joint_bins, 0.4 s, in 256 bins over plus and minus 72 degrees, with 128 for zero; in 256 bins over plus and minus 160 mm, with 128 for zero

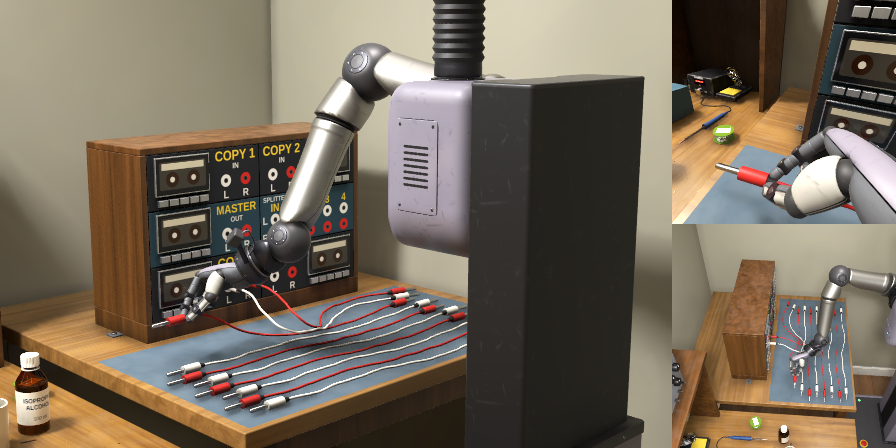R joints 109 -1 27 102 -7 39 27, 506 109 882, 8 67 -73, 100 -10 2, 0, tips 12 30 104, 14 45 105, 6 38 53, -8 35 47. Torso joints 820. Base. Camera -802 1023 1334, 71 -68 -19, -69 -72 0

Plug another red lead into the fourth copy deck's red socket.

138 121 130 143 181 158 128 0 129 134 126 129 122 126 128 128 128 127 129 128 128 128 128 128
